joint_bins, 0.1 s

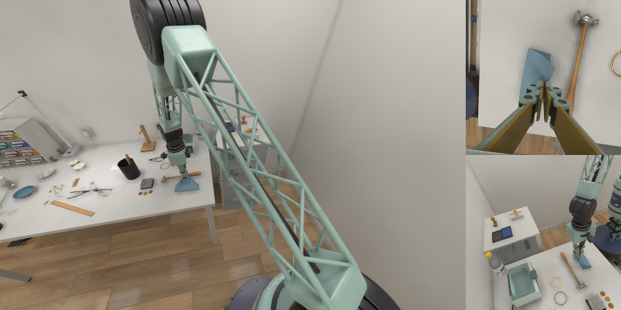R joints -28 50 101 1 30 116, 729 368 75, -1 0 -100, 100 2 -1, 2. Torso joints 143. Camera 62 195 829, 73 -14 -67, -19 -98 0

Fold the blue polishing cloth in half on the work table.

128 129 126 128 129 128 0 128
